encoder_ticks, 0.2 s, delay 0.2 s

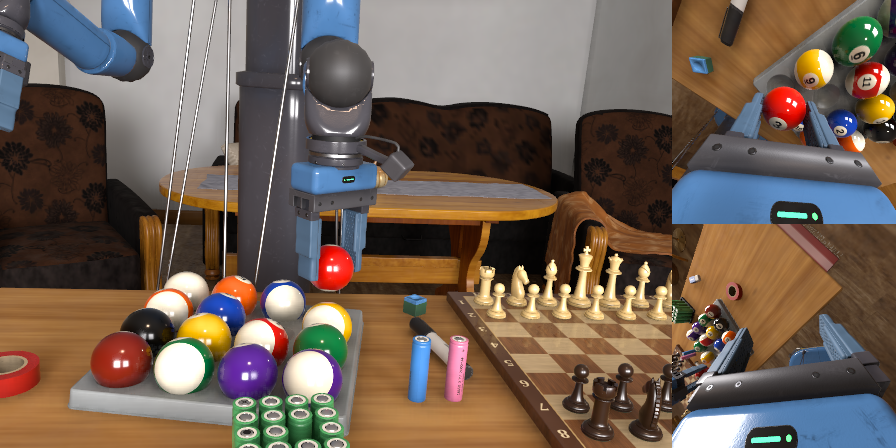R joints -14 -3 116 9 -85 -157, 487 -82 217, 42 26 -87, -7 -95 -31, 94. L joints 29 -4 99 0 -95 -143, 371 381 89, 0 0 -100, 91 -41 0, 56. Torso joints 802. Base. Camera 1005 691 316, -87 -42 -24, -45 89 5
1894,2009,3371,2149,1086,260,94,2383,2008,3169,2046,969,416,56,802,0,0,2048

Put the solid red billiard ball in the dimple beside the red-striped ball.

1893,2008,3373,2149,1086,260,94,2286,2088,3127,2046,931,512,46,802,0,0,2048
